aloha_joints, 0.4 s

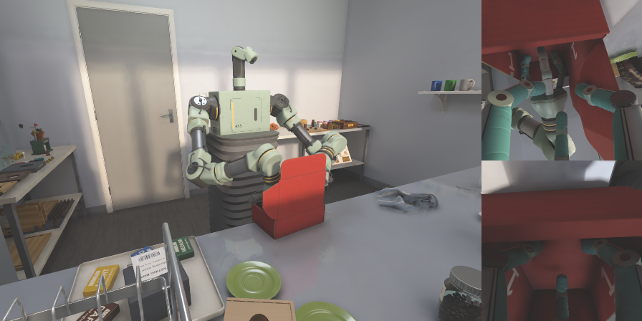R joints 49 16 -45 88 101 -128 -57, 521 -60 803, -1 25 -97, -88 46 13, 60, tips 0 -38 147, 34 19 147, -33 19 147. L joints 35 25 -28 107 95 -85 -78, 528 32 912, 29 -80 -53, 86 46 -22, 48, tips 0 29 146, 29 -17 146, -28 -17 146. Torso joints 343. Base. Camera 1175 -491 1238, -88 38 -27, 40 92 -2
[0.610, 0.436, -0.485, 1.862, 1.666, -1.476, -1.360, 0.34, 0.000, 0.029, 0.146, 0.029, -0.017, 0.146, -0.028, -0.017, 0.146, 0.847, 0.277, -0.781, 1.535, 1.766, -2.226, -0.994, 0.43, 0.000, -0.038, 0.147, 0.034, 0.019, 0.147, -0.033, 0.019, 0.147, 0.343, 0.000, 0.000, 0.000]

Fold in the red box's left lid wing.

[0.650, 0.373, -0.506, 1.812, 1.529, -1.445, -1.130, 0.35, 0.000, 0.031, 0.146, 0.030, -0.017, 0.147, -0.029, -0.016, 0.146, 0.818, 0.275, -0.768, 1.535, 1.731, -2.205, -1.026, 0.48, 0.000, -0.040, 0.147, 0.044, 0.019, 0.149, -0.033, 0.019, 0.147, 0.342, 0.000, 0.000, 0.000]
